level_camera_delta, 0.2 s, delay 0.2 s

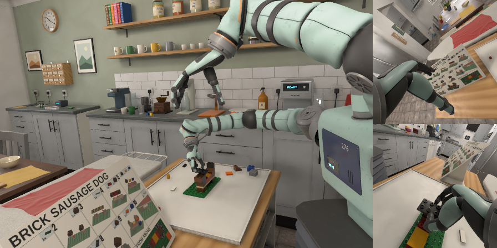R 36 433 1018, 41 89 -20, -46 1 -89, 17, tips 14 18 90, 14 57 91, 5 37 56. L 24 86 591, 0 100 0, 100 0 -3, 81, tips 13 10 103, 18 -89 104, 3 -90 105. Base. Camera 1385, -1 22 98, 100 6 0

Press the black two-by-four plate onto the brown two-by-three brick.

R501503500502502497498t500501499i500497499m500500500 L500500500 B500500500
